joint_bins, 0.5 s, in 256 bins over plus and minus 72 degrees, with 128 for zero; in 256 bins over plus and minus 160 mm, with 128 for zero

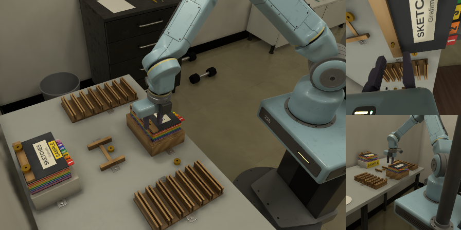R joints 38 46 39 105 -55 49 -90, 565 -105 883, 4 0 -100, -98 -19 -4, 34. Torso joints 518. Base. Camera 806 508 1507, -32 -67 -67, -92 39 5

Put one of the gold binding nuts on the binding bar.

132 127 139 132 122 134 84 120 128 128 128 128
